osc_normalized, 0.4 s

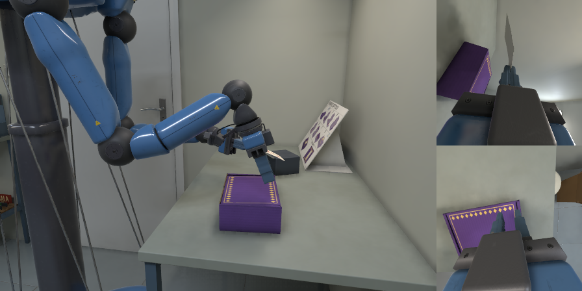R 591 -141 150, 37 -2 -93, -3 -100 1, 25. L 549 134 156, 80 -59 -9, 14 3 99, 0. Base. Camera 527 -884 412, -9 97 -24, 100 9 0

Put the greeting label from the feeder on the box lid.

[0.000, -0.002, 0.002, 0.004, -0.005, 0.000, 0.47, -0.141, -0.534, 0.008, 0.006, 0.004, -0.125, 1.00, 0.000, 0.000, 0.000]
